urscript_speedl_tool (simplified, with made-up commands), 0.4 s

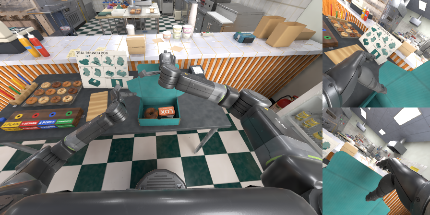R 11 322 539, -1 77 64, -1 -64 77, 96, tips 15 -12 123, 21 106 124, 4 106 125, -12 107 122, -27 101 104. L -206 440 476, 37 42 83, 91 0 -41, 96, tips 15 12 123, 21 -106 124, 4 -106 126, -12 -107 122, -28 -104 102. Base. Head -1 51. Camera 658, 0 78 62, 100 0 0

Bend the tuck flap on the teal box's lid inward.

right: speedl(in_tool([0.001, 0.003, 0.023, 0.00, 0.01, -0.01]), a=5)
right: rq_move(0)
right: set_thumb([0.000, 0.000, 0.000])
right: set_index([0.000, 0.000, 0.000])
right: set_middle([0.000, 0.000, 0.000])
right: set_ring([0.000, 0.000, 0.000])
right: set_little([0.000, 0.000, 0.000])
left: speedl(in_tool([0.001, 0.000, -0.001, 0.00, 0.00, 0.00]), a=5)
left: rq_move(0)
left: set_thumb([0.000, 0.000, 0.000])
left: set_index([0.000, 0.000, 0.000])
left: set_middle([0.000, 0.000, 0.000])
left: set_ring([0.000, 0.000, 0.000])
left: set_little([0.000, 0.000, 0.000])
set_base([0.000, 0.000, 0.000])
set_head([0.00, 0.00])
